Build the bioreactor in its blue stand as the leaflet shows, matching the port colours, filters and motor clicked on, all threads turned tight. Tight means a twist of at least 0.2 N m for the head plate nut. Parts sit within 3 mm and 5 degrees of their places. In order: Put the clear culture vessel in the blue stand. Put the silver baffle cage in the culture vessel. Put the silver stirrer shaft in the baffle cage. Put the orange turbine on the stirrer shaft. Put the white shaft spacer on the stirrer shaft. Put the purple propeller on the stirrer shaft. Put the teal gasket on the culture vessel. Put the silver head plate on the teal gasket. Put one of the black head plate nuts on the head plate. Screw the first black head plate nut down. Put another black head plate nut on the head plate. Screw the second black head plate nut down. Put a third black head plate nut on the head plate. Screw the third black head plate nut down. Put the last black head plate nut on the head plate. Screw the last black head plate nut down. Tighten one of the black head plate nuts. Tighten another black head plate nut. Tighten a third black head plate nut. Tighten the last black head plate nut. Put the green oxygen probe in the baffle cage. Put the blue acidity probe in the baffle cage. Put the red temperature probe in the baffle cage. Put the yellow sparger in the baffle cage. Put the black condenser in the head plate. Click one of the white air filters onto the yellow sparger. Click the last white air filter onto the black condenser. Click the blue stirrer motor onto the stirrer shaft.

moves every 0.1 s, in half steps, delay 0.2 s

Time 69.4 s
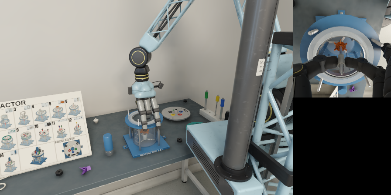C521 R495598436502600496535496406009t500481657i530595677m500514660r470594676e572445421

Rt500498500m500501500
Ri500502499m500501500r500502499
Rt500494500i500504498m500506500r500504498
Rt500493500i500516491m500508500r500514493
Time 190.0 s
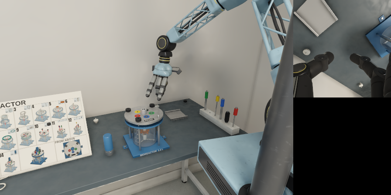C521 R520591497487599493460489409036t500469676i530614666m500528678r470625657e604464435

R580542598506506502500
R580542598506506502500
R582540598505508504500
R580542598505508504500
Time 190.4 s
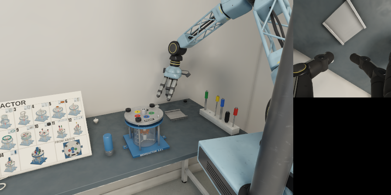C521 R536600517484599497457491410036t500469676i530614666m500528678r470625657e612472443

R580542598507508504500
R580542598508506502500
R579542599508506502500
R576542596506508502500
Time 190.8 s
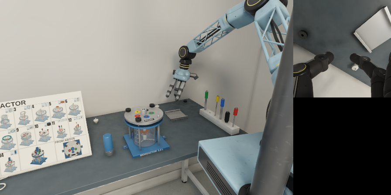C521 R552609537481598501452492412036t500469676i530614666m500528678r470625657e620483452

R566534581505508504500
R550524560
R525512533504502501500
R506504513
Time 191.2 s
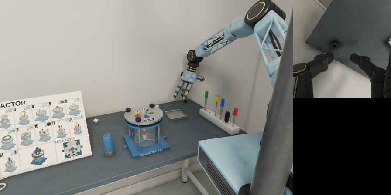C521 R567617556479598505449493415036t500469676i530614666m500528678r470625657e627495459

hold
hold
R497526497
R496550494
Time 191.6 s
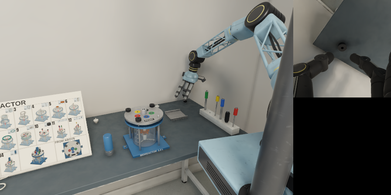C521 R569618558479598506448494415036t500469676i530614666m500528678r470625657e628499461

R496560494
R498544499
R500522500
R500508500
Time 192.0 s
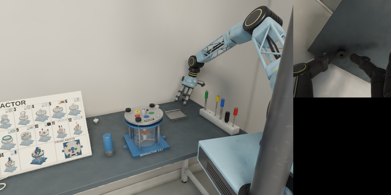C521 R568627558479598506448494415036t500469676i530614666m500528678r470625657e627502463

R498506499500500500500
Rt500499501
Rt500500501i500511491m500497500
Rt500504501m500494500
